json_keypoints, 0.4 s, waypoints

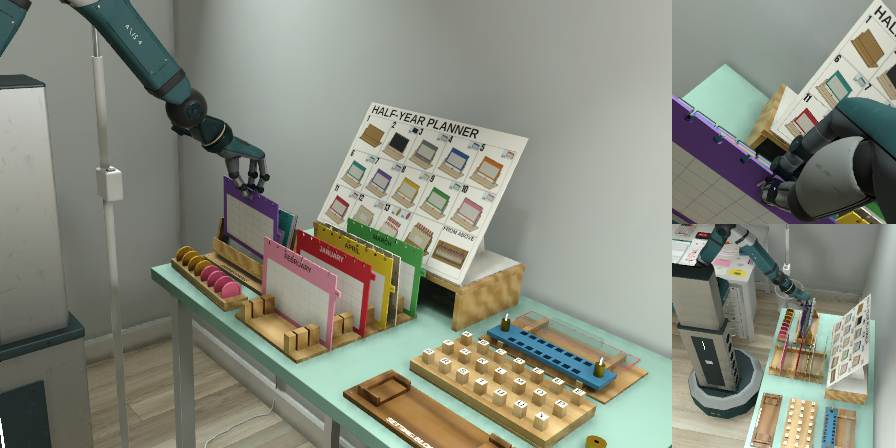R 39 -559 188, 2 -14 -99, -10 -99 14, 0, tips 16 42 124, 22 52 126, 6 54 125. Base. Camera -1065 169 603, 70 -62 -34, -65 -76 5
{"arm": {"points": [36.3, -542.7, 306.7, 39.7, -549.4, 186.5, 37.6, -569.1, 189.2], "thumb": [15.5, 41.7, 124.0], "index": [21.6, 51.9, 126.0], "middle": [6.0, 53.8, 124.7]}, "base": [0.0, 0.0, 0.000]}

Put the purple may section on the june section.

{"arm": {"points": [46.1, -538.3, 283.4, 46.6, -546.8, 163.3, 45.2, -567.0, 166.4], "thumb": [22.8, 77.8, 103.0], "index": [18.4, 25.4, 112.0], "middle": [4.4, 41.9, 118.7]}, "base": [0.3, 0.0, 0.000]}
